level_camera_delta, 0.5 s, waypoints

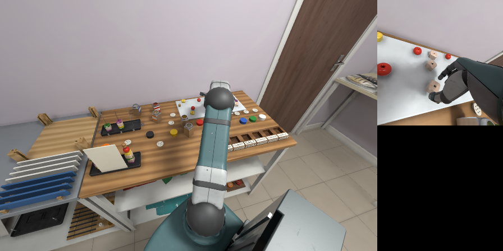R 163 613 833, -13 99 4, 36 0 93, 26, tips 15 18 125, 15 75 125, 6 44 74. Base. Head -42 44. Camera 1521, 0 69 72, 100 0 0

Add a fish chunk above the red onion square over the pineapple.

R501518502500500500487t500510500i500492500m500500500 B500500500
